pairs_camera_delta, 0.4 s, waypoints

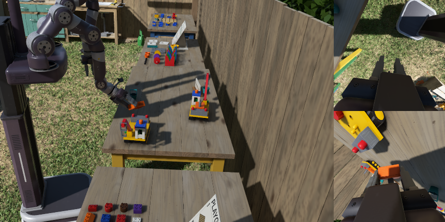R -205 -34 1725, 70 54 47, -67 27 69, 55. L -501 -246 1941, -4 89 46, -89 18 -42, 30. Base. Camera 1677, 4 -89 -46

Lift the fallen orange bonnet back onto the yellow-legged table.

R: position x=+1 y=-4 z=+52 rotation rx=+18.7 ry=+20.0 rz=+14.7 grip=-10 | L: position x=+0 y=+0 z=+0 | base forward=+0 left=+0 turn_left=+0.0
